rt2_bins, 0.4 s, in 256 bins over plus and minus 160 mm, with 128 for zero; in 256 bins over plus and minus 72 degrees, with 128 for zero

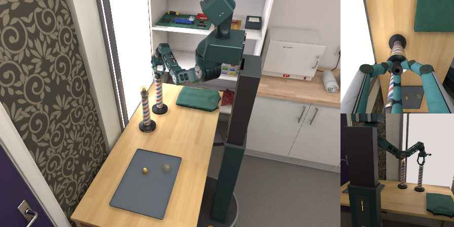R 500 -425 337, 1 1 -100, -87 49 0, 21, tips 0 -19 152, 16 9 152, -16 9 152. Base. Camera -56 1059 1271, 23 -73 -64, -96 -29 -1

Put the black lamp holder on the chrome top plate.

0 128 128 128 128 128 161 212 128 119 131 139 134 133 117 132 132 128 128 128
